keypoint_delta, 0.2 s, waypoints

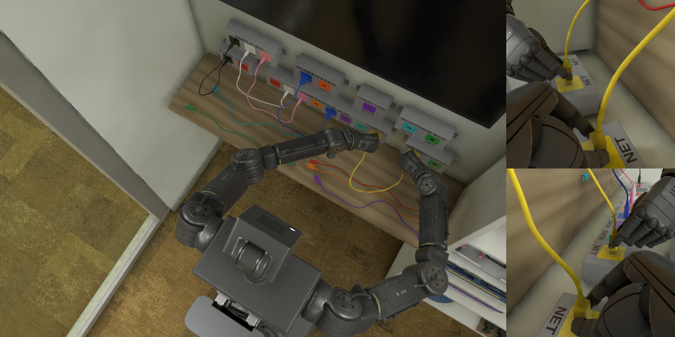R 431 1509 562, 38 69 61, -85 -1 53, 3, tips 13 29 104, 13 51 106, 6 38 53, -8 36 47, -18 35 43. L 308 1509 639, 40 65 64, -85 0 53, 3, tips 13 -29 104, 13 -51 106, 6 -38 53, -9 -36 47, -18 -35 43. Base. Camera 2504, -7 94 34, 100 7 0

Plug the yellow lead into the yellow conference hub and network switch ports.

R505501506496500503503501497t503530485i506469483m500500500r500500500l501499500 L503504505503498500495498505t503470485i506532484m500500500r500500501l501501501 B500500500
